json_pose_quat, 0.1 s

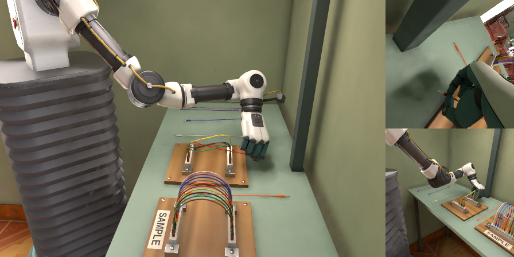R 377 -576 14, -17 12 -98, -35 -94 -6, 0, tips 18 37 106, 19 52 109, 7 44 67, -10 42 59, -21 40 54. Base. Camera -227 -1154 513, 51 74 -44, 82 -57 -1
{"arm": {"position": [0.377, -0.576, 0.014], "rotation": [0.046, -0.979, 0.174, 0.096], "gripper": 0.000, "thumb": [0.018, 0.037, 0.106], "index": [0.019, 0.052, 0.109], "middle": [0.007, 0.044, 0.067], "ring": [-0.010, 0.042, 0.059], "little": [-0.021, 0.040, 0.054]}, "base": [0.000, 0.000, 0.000]}

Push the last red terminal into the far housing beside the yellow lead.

{"arm": {"position": [0.375, -0.575, 0.029], "rotation": [0.026, -0.984, 0.137, 0.114], "thumb": [0.021, 0.054, 0.095], "index": [0.023, 0.036, 0.096], "middle": [0.007, 0.044, 0.066], "ring": [-0.011, 0.042, 0.058]}}
